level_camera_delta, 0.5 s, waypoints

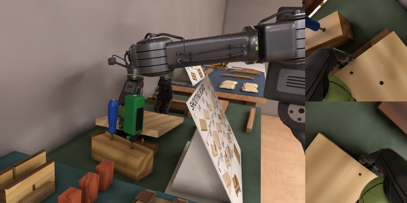R 37 347 1199, -28 57 -77, 19 82 54, 96, tips 15 -12 123, 21 108 123, 4 109 125, -13 107 122, -27 101 104. L -62 313 939, 15 92 37, 33 -39 86, 96, tips 15 12 123, 21 -107 124, 4 -108 125, -12 -106 122, -28 -104 102. Base. Camera 408, 2 26 97, 100 -7 0

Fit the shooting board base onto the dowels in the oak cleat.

R485494461491499504493t500500500i500473506m500470502r500488503l499502499 L505500504507501497492t500500500i499526506m500527501r501513503 B500500500
